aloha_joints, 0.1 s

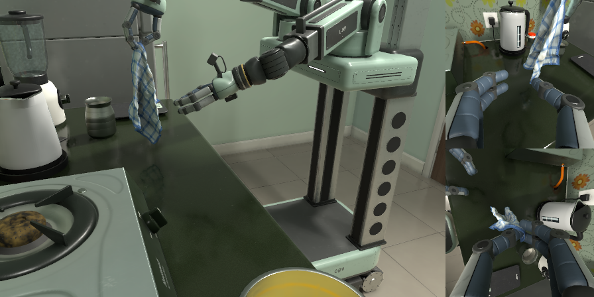R joints -27 103 260 1 -79 26, 725 180 313, 35 20 -91, 93 -1 36, 0, tips 0 -2 142, 12 7 145, -12 8 145. L joints 29 78 36 68 -54 5, 638 293 183, 82 -40 -42, -43 -90 3, 37, tips 0 28 146, 12 -27 147, -12 -27 147. Torso joints 692. Camera 861 1181 462, -32 -86 -41, -94 35 0
[0.514, 1.360, 0.036, 1.189, -0.936, 0.082, 0.30, 0.000, 0.028, 0.146, 0.012, -0.027, 0.147, -0.012, -0.027, 0.147, -0.472, 1.802, 0.260, 0.017, -1.387, 0.446, 0.00, 0.000, -0.002, 0.142, 0.012, 0.007, 0.145, -0.012, 0.008, 0.145, 0.692]

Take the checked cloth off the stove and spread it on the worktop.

[0.352, 1.419, 0.009, 0.899, -0.792, 0.498, 0.30, 0.000, 0.028, 0.146, 0.012, -0.027, 0.147, -0.012, -0.027, 0.147, -0.466, 1.793, 0.262, 0.012, -1.322, 0.437, 0.00, 0.000, 0.006, 0.138, 0.012, 0.001, 0.142, -0.012, 0.000, 0.142, 0.692]
